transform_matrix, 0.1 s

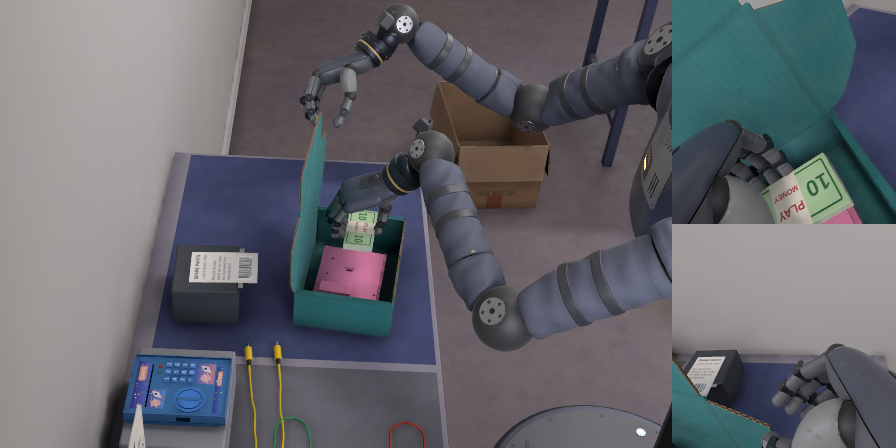R 648 -230 225, 2 70 -71, 100 -3 0, 23, tips 15 28 124, 21 66 125, 4 66 125, -12 67 122, -27 69 109. L 568 -77 113, 2 -7 -100, -100 3 -2, 44, tips 14 -13 124, 21 -71 125, 4 -72 125, -13 -72 122, -28 -83 110. Base. Camera 519 1294 1249, 5 -77 -64, -99 -11 5
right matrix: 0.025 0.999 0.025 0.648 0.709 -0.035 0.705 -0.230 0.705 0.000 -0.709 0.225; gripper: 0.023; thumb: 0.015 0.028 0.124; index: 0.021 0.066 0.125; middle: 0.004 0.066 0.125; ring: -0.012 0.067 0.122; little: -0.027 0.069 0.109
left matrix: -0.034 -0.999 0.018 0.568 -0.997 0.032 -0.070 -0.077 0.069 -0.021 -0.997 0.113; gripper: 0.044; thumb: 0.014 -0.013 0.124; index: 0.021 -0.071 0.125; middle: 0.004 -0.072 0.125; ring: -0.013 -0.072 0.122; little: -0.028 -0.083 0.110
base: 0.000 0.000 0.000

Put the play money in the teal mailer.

right matrix: 0.025 0.999 0.025 0.648 0.709 -0.035 0.704 -0.230 0.704 0.001 -0.710 0.225; gripper: 0.024; thumb: 0.015 0.027 0.124; index: 0.021 0.067 0.125; middle: 0.004 0.067 0.125
left matrix: -0.033 -0.999 0.018 0.569 -0.997 0.032 -0.070 -0.078 0.069 -0.021 -0.997 0.112; gripper: 0.029; thumb: 0.015 -0.051 0.114; index: 0.020 -0.051 0.119; middle: 0.005 -0.061 0.122; ring: -0.012 -0.066 0.121; little: -0.027 -0.083 0.110
